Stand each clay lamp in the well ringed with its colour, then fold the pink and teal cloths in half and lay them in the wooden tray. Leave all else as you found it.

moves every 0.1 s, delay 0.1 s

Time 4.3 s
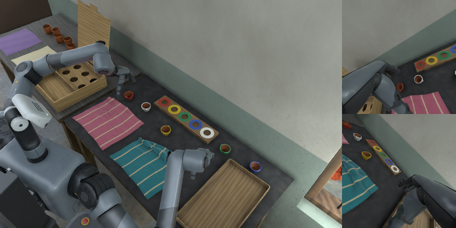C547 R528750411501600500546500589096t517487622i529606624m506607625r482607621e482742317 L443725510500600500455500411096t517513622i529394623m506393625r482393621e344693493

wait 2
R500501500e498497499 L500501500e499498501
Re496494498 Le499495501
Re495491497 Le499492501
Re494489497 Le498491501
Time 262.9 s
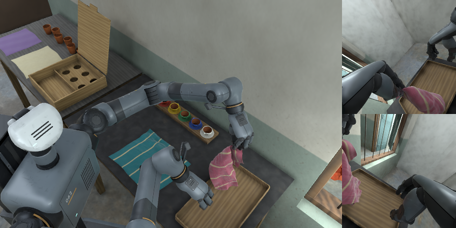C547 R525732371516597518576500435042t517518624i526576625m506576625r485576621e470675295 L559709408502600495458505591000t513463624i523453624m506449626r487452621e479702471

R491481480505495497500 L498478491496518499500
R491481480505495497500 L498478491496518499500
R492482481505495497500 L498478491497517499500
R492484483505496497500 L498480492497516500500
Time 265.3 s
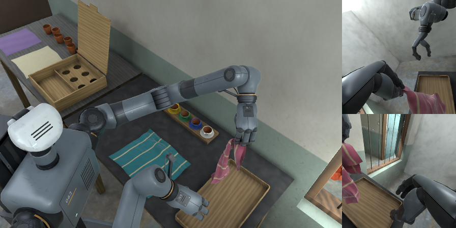C547 R519718358522592533584500445042t517518624i526576625m506576625r485576621e455672270 L557693401500599485501515599000t512462624i523454624m506449626r487452621e490695456

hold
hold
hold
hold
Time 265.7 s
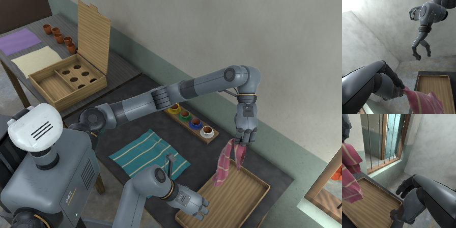C547 R519718358522592533584500445042t517518624i526576625m506576625r485576621e455672270 L557693401500599485501515599000t512462624i523454624m506449626r487452621e490695456

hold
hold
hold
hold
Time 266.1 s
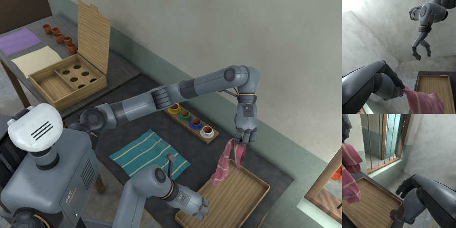C547 R519718358522592533584500445042t517518624i526576625m506576625r485576621e455672270 L557693401500599485501515599000t512462624i523454624m506449626r487452621e490695456

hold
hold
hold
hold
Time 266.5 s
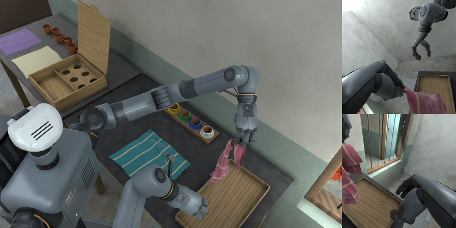C547 R519718358522592533584500445042t517518624i526576625m506576625r485576621e455672270 L557693401500599485501515599000t512462624i523454624m506449626r487452621e490695456

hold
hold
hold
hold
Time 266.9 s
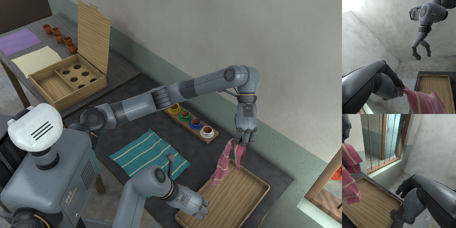C547 R519718358522592533584500445042t517518624i526576625m506576625r485576621e455672270 L557693401500599485501515599000t512462624i523454624m506449626r487452621e490695456

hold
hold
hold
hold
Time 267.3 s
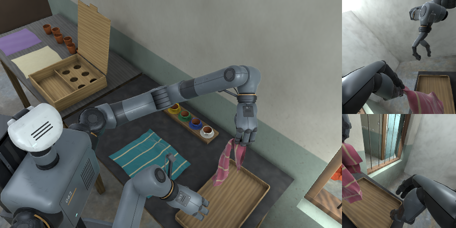C547 R519718358522592533584500445042t517518624i526576625m506576625r485576621e455672270 L557693401500599485501515599000t512462624i523454624m506449626r487452621e490695456

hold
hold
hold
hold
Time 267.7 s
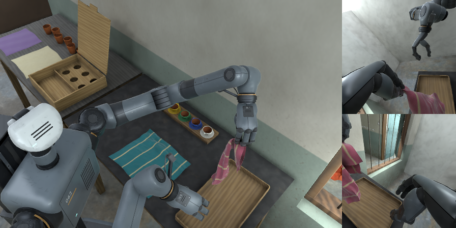C547 R519718358522592533584500445042t517518624i526576625m506576625r485576621e455672270 L557693401500599485501515599000t512462624i523454624m506449626r487452621e490695456

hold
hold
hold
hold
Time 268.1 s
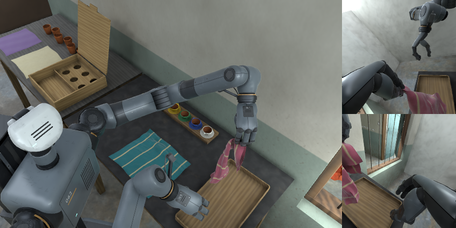C547 R519718358522592533584500445042t517518624i526576625m506576625r485576621e455672270 L557693401500599485501515599000t512462624i523454624m506449626r487452621e490695456

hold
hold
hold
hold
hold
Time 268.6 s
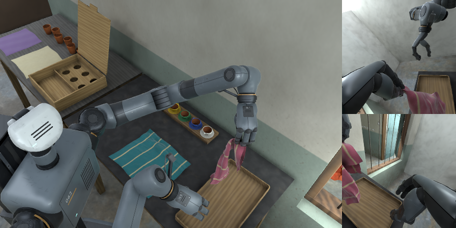C547 R519718358522592533584500445042t517518624i526576625m506576625r485576621e455672270 L557693401500599485501515599000t512462624i523454624m506449626r487452621e490695456

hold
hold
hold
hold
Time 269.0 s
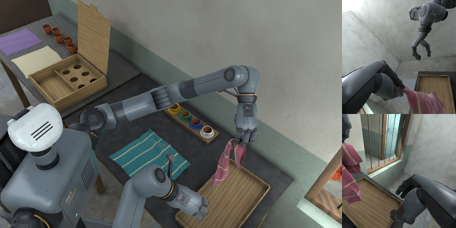C547 R519718358522592533584500445042t517518624i526576625m506576625r485576621e455672270 L557693401500599485501515599000t512462624i523454624m506449626r487452621e490695456

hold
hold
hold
R504499502502498499500 L500500500500501500500
